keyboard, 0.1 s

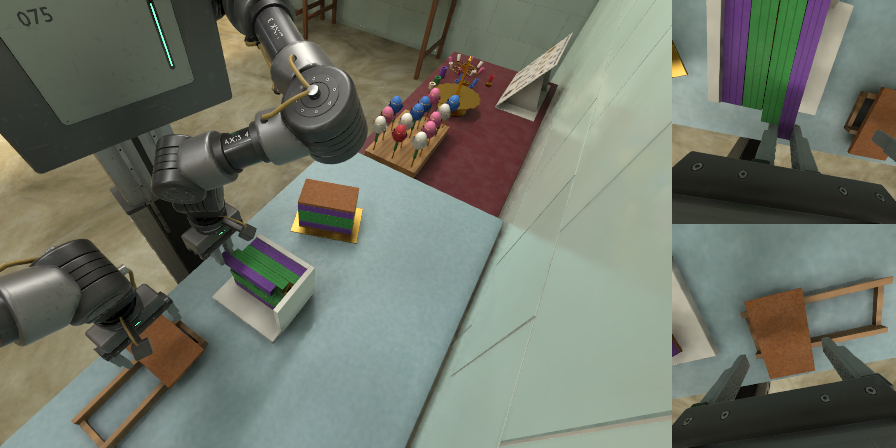R -325 653 211, 0 100 0, -55 0 -83, 101. L -217 628 389, 0 100 0, -56 0 -83, 18. Base. Camera 741, 4 79 61, 100 -5 0

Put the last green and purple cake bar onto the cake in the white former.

L> d4 s3 x2
